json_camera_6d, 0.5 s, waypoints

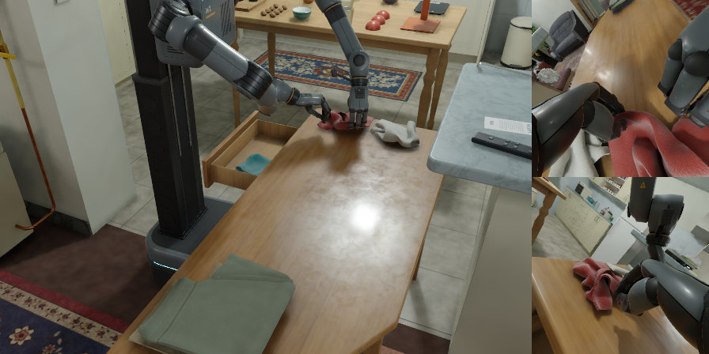R 207 -223 1869, 42 73 54, 90 -39 -19, 0, tips 16 50 119, 24 54 124, 6 54 124, -13 51 121. L 317 -196 1828, 1 75 67, -1 -67 75, 2, tips 17 -42 121, 25 -61 125, 6 -60 125, -13 -54 121. Base. Camera 1657, -1 -82 -57
{"right": {"position": [0.207, -0.223, 1.869], "rotation": [-0.075, -0.565, 0.822, 0.903, -0.389, -0.186], "gripper": 0.000, "thumb": [0.016, 0.050, 0.119], "index": [0.024, 0.054, 0.124], "middle": [0.006, 0.054, 0.124], "ring": [-0.013, 0.051, 0.121]}, "left": {"position": [0.317, -0.196, 1.828], "rotation": [-1.000, 0.008, 0.001, -0.005, -0.665, 0.747], "gripper": 0.002, "thumb": [0.017, -0.042, 0.121], "index": [0.025, -0.061, 0.125], "middle": [0.006, -0.060, 0.125], "ring": [-0.013, -0.054, 0.121]}, "base": [0.000, 0.000, 0.000]}

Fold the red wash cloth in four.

{"right": {"position": [0.202, -0.219, 1.873], "rotation": [-0.114, -0.563, 0.818, 0.856, -0.473, -0.206], "gripper": 0.015, "thumb": [0.015, 0.029, 0.122], "index": [0.025, 0.065, 0.126], "middle": [0.006, 0.063, 0.125], "ring": [-0.014, 0.061, 0.121]}, "left": {"position": [0.317, -0.196, 1.828], "rotation": [-1.000, 0.008, 0.001, -0.005, -0.665, 0.746], "gripper": 0.000, "thumb": [0.021, -0.065, 0.109], "index": [0.023, -0.041, 0.117], "middle": [0.006, -0.050, 0.120], "ring": [-0.013, -0.055, 0.121]}, "base": [0.000, 0.000, 0.000]}
